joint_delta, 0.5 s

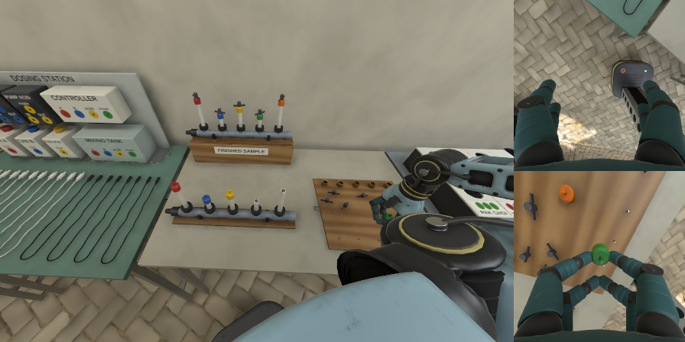R joints 56 142 -89 134 -84 58 3, 157 -497 907, 0 0 -100, -98 20 0, 17, tips 19 -15 130, 19 19 131, -19 5 126, -19 -5 126. L joints 126 95 -102 126 -78 111 -56, 327 376 1068, 0 0 -100, 0 -100 0, 112, tips 19 66 131, 19 -66 131, -19 -66 131, -19 66 131. Torso joints 689. Base. Head -29 47. Camera 120 -39 1389, 60 -34 -73, -49 -87 0

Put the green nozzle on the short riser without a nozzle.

R486281787548545689813485t500525487i500460475m500476484r500524484 L501500500499501501500500 B500500500 E500500
